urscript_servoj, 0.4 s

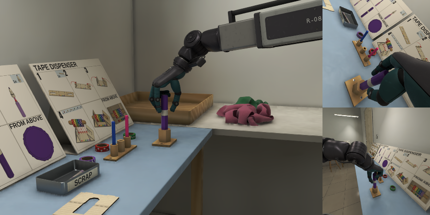R joints 32 81 98 31 -60 -62, 634 -255 918, -1 -2 -100, 95 33 -1, 29, tips 14 25 122, 24 70 123, 6 70 123, -8 31 78, -18 33 70. Torso joints 707. Base. Camera 516 857 1117, 12 -98 -17, -99 -12 -1
servoj([0.5545, 1.4197, 0.098, 0.5447, -1.0464, -1.0805])
rq_move(174)
set_thumb([0.014, 0.025, 0.122])
set_index([0.024, 0.070, 0.123])
set_middle([0.006, 0.070, 0.123])
set_ring([-0.008, 0.031, 0.078])
set_little([-0.018, 0.033, 0.070])
set_torso([0.707])
set_base([0.000, 0.000, 0.0000])

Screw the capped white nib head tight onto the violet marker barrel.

servoj([0.5726, 1.4420, 0.194, 0.6160, -1.5875, -1.8207])
rq_move(175)
set_thumb([0.015, 0.025, 0.122])
set_index([0.023, 0.069, 0.123])
set_middle([0.006, 0.069, 0.123])
